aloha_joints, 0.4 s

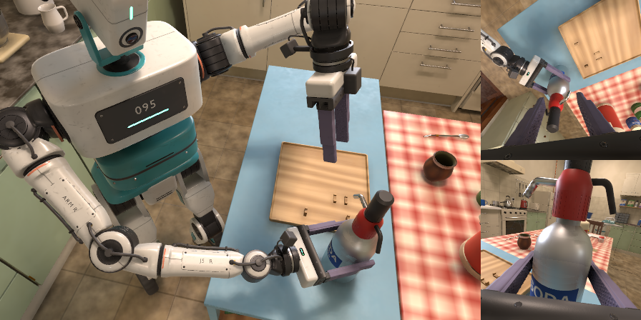R joints 59 -5 -77 49 -24 15 -101, 601 272 953, 37 92 -11, 93 -37 0, 96. L joints 126 52 -88 102 -78 102 -106, 469 259 1197, 34 1 -94, -36 93 -12, 62. Torso joints 368. Base. Camera 695 -150 1677, -50 38 -78, 60 80 0
[2.191, 0.909, -1.540, 1.787, -1.361, 1.784, -1.856, 0.48, 1.035, -0.092, -1.345, 0.853, -0.419, 0.265, -1.766, 0.75, 0.368, 0.000, 0.000, 0.000]

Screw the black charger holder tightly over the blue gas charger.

[2.192, 0.910, -1.540, 1.790, -1.361, 1.784, -1.853, 0.48, 1.042, -0.158, -1.282, 0.682, -0.420, 0.374, -1.817, 0.67, 0.368, 0.000, 0.000, 0.000]
